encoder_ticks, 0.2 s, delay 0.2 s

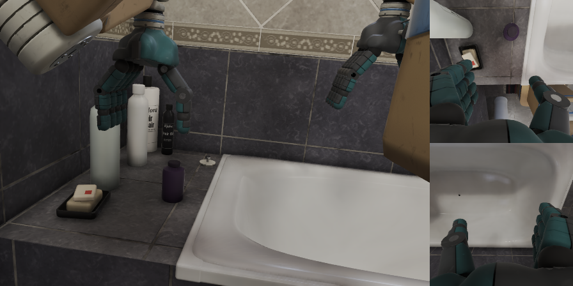R joints 72 -5 53 8 -115 -64, 661 1 295, 0 0 -100, 0 100 0, 156, tips 0 -96 181, 43 93 184, 14 93 184, -14 93 184, -43 93 184. L joints 27 53 90 55 -111 98, 510 494 225, -1 -1 -100, 0 -100 1, 127, tips 0 79 181, 43 -74 184, 14 -74 184, -14 -74 184, -43 -74 184. Torso joints 360. Camera -178 266 373, 96 11 -26, 14 -99 8
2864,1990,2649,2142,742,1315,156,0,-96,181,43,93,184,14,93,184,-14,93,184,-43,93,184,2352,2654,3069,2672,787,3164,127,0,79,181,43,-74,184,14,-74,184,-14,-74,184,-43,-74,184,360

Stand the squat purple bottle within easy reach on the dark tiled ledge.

2863,1989,2653,2141,740,1316,156,0,-96,181,43,93,184,14,93,184,-14,93,184,-43,93,184,2489,2505,2869,2478,815,3068,97,0,63,181,43,-57,184,14,-57,184,-14,-57,184,-43,-57,184,360
